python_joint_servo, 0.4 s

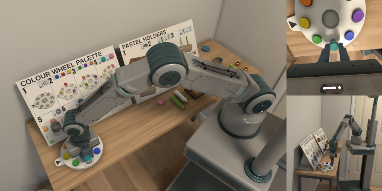R joints -54 54 -6 80 7 47 63, 450 465 49, -1 0 -100, -30 -95 0, 24. Torso joints 580. Base. Camera -2 668 893, 43 -52 -74, -77 -64 0
arm.servo_j([-0.936, 0.937, -0.108, 1.396, 0.130, 0.823, 1.092])
arm.gripper.move(0.024)
torso.move(0.580)
base.move(0.000, 0.000, 0.000)

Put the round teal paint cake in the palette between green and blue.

arm.servo_j([-0.936, 0.970, -0.106, 1.385, 0.132, 0.800, 1.093])
arm.gripper.move(0.000)
